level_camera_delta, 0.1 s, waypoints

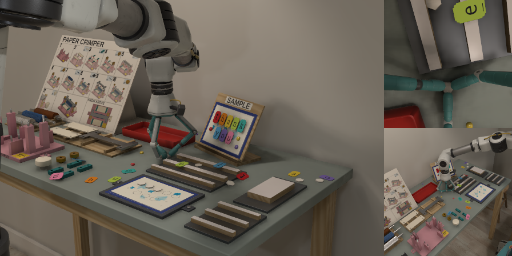R -69 528 1382, 5 100 0, -99 5 -14, 11, tips 0 -11 166, 11 6 167, -10 6 166. Base. Camera 510, 0 29 96, 100 0 0

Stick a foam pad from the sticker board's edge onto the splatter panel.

R501481476500484500489t500506497i492495496m508495496
